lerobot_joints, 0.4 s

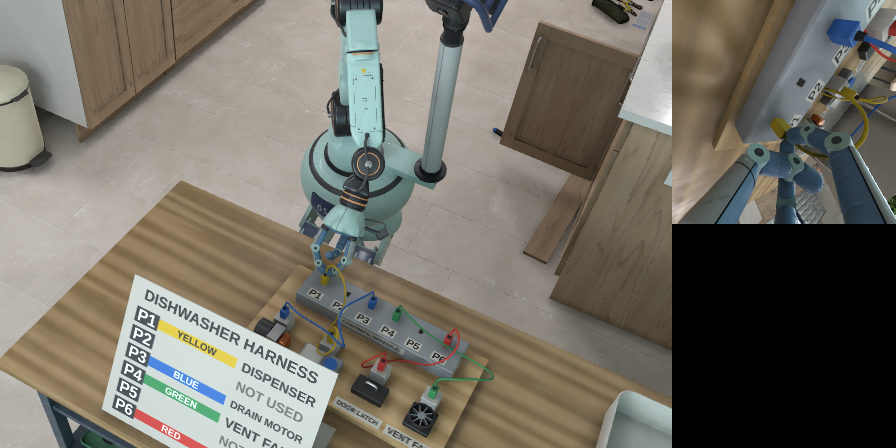R joints -31 -3 134 -87 23 109, 413 162 90, 65 2 -76, 76 -2 65, 17, tips 0 28 102, 9 7 142, -6 8 142. Torso joints 152. Base. Camera 1378 558 1333, -64 -26 -72, -46 89 9
{"j1.pos": -31.5, "j2.pos": -2.9, "j3.pos": 134.0, "j4.pos": -87.3, "j5.pos": 23.5, "j6.pos": 109.0, "grip.pos": 12, "thumb_x.pos": 0.0, "thumb_y.pos": 28.5, "thumb_z.pos": 102.4, "index_x.pos": 8.7, "index_y.pos": 6.8, "index_z.pos": 142.4, "middle_x.pos": -5.9, "middle_y.pos": 7.8, "middle_z.pos": 141.9, "t1.pos": 151.6, "forward.pos": 0.0, "left.pos": 0.0, "turn_left.pos": 0.0}

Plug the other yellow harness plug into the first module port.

{"j1.pos": -30.9, "j2.pos": -3.0, "j3.pos": 132.2, "j4.pos": -80.7, "j5.pos": 23.3, "j6.pos": 101.5, "grip.pos": 14, "thumb_x.pos": 0.0, "thumb_y.pos": 28.3, "thumb_z.pos": 101.9, "index_x.pos": -11.2, "index_y.pos": -6.1, "index_z.pos": 128.6, "middle_x.pos": 12.8, "middle_y.pos": -2.2, "middle_z.pos": 128.9, "t1.pos": 151.3, "forward.pos": 0.1, "left.pos": 0.0, "turn_left.pos": 0.0}
